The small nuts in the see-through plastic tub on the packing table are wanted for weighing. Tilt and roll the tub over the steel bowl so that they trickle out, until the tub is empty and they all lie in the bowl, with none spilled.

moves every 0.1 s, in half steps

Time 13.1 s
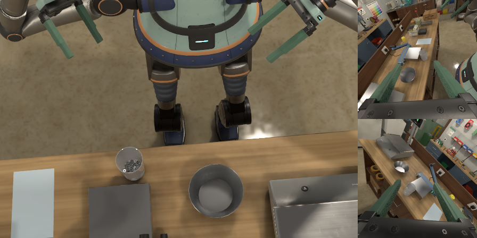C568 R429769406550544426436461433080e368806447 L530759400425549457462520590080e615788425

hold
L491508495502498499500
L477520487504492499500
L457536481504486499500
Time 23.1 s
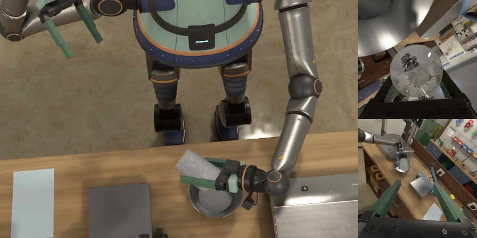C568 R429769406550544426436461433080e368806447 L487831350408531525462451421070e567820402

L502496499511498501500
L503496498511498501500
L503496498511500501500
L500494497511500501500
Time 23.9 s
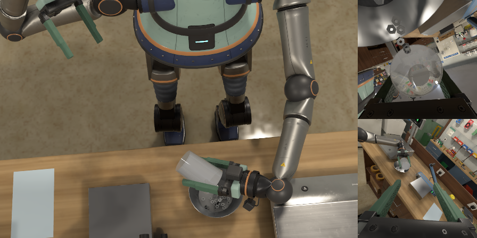C568 R429769406550544426436461433080e368806447 L489829348407522528465466413069e563817400

L503492495513496507500
L502492496509496508500
L500496497505498506500
L500498497
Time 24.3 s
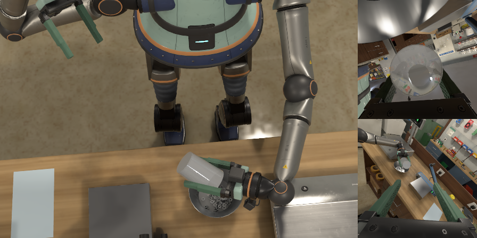C568 R429769406550544426436461433080e368806447 L489827348405516528469469410069e563818400

hold
hold
L498506507495504491500
L494514512492510481500
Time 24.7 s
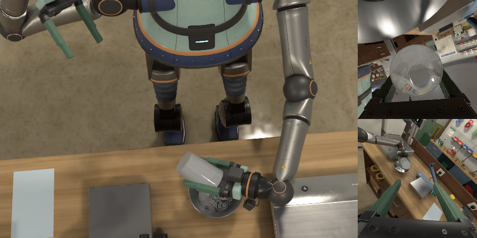C568 R430769406550544426436461433080e368806447 L489828349407521529465469412069e563817400

L490520516487516474500
L485522520485518471500
L483524521483516468500
L480522520481516469500
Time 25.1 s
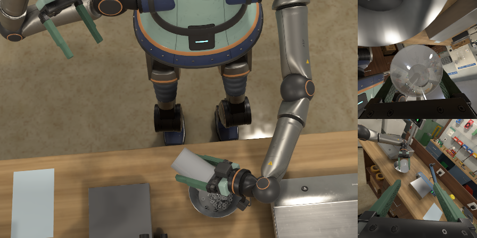C568 R429769406550544426436461433080e368806447 L485833353418544537448469421069e560812397

L479520519478516472500
L478516517479514473500
L474510515477514474500e476484496
L473502514475514474500
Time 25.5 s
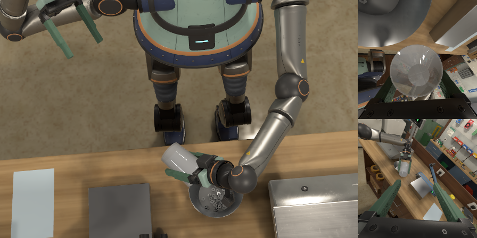C568 R430769406551544426436461433080e368806447 L480836356434566536433469433069e556807396

L470496511473514475500
L469492509471514477500
L468488507471512479500
L468488505470512481500
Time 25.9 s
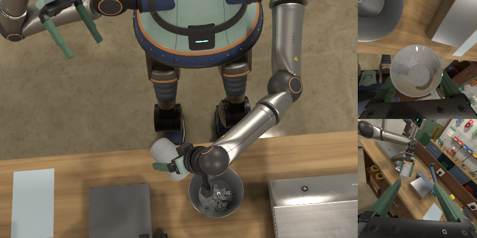C568 R429769406550544426436461433080e368806447 L473834358451583525421469447069e550801394

L467490503471512482500
L467492503471514482500
L466492502469514483500
L466492499468512485500
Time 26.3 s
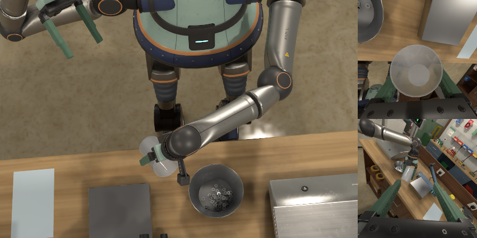C568 R429769406550544426436461433080e368806447 L465833358465593509412470462069e543794394

L465494497466514486500
L466496496466514486500
L468498495467514487500
L468500495469516489500
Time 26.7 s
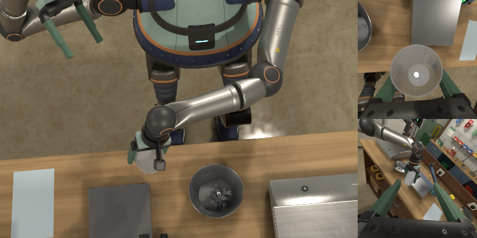C568 R429769406550544426436461433080e368806447 L458832357475596489406473480069e536790395

L468502495467516487500
L469504493467516487500
L472504494466516489500
L476508496469516489500
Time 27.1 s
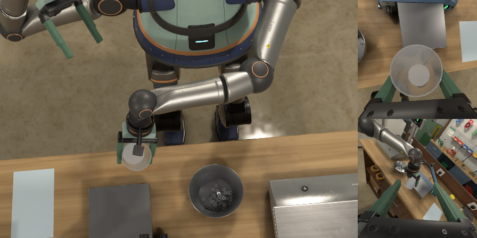C568 R429769406550544426436461433080e368806447 L451833356481593467402480498069e530787396

L478516494469518489500
L481526495469518489500
L483542495470518488500
L486556495470518488500
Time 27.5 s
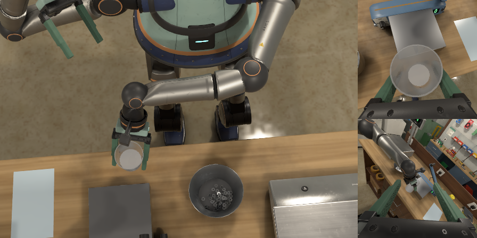C568 R429769406550544426436461433080e368806447 L447841355484585449402491515069e527788397

L492564496473516488500
L498566497478514492500
L499552498488508494500
L499534498495504497500
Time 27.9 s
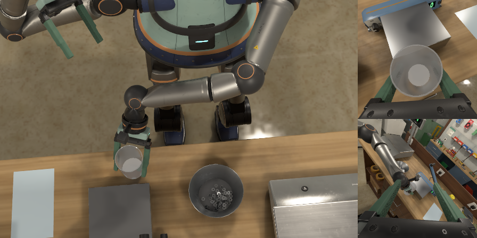C568 R430769406550545426436461433080e368806447 L447853354485578439403500524069e526794398

L500522500
L500512500
L502506499
L500502500
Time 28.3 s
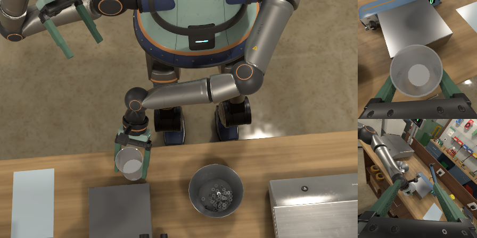C568 R429769406550544426436461433080e368806447 L447856354484578439403500525069e525796399

hold
hold
L500500500500500500511
hold
hold
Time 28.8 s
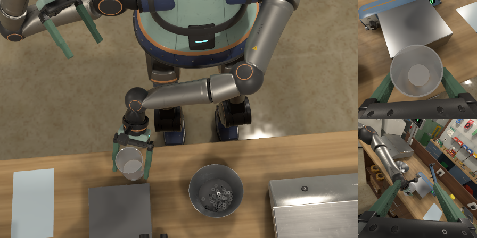C568 R429769406551544426436461433080e368806447 L447856354484578439403500525080e525796399

hold
L502488509
L507468525
L511446540
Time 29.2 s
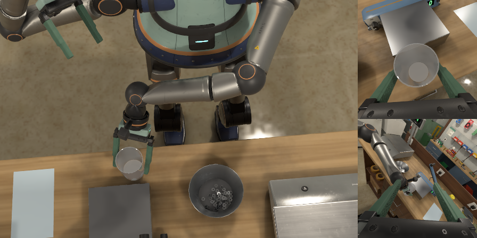C568 R429769406551544426436461433080e368806447 L448851358484578439403500525080e527794398

L514424550
L515414552
L514408550
L513416543
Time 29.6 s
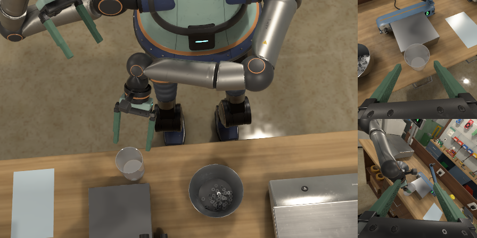C568 R429769406551544426436461433080e368806447 L450832369484577439403500525080e530785396

L510432533
L505452519
L501480507
L500496503
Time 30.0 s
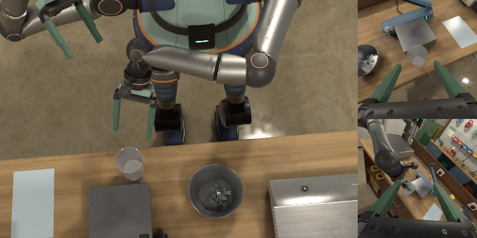C568 R429769406551544426436461433080e368806447 L451824372484578439403500525080e531779396

hold
hold
hold
hold
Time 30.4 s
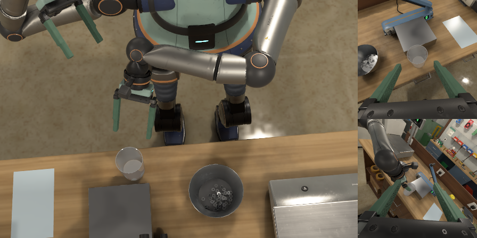C568 R429769406551544426436461433080e368806447 L451824372485578439403500525080e531779396

hold
hold
hold
hold
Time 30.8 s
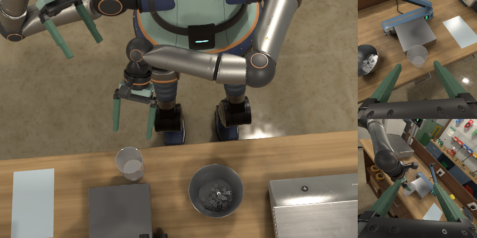C568 R429769406550544426436461433080e368806447 L451824372485578439403500525080e531779396

done
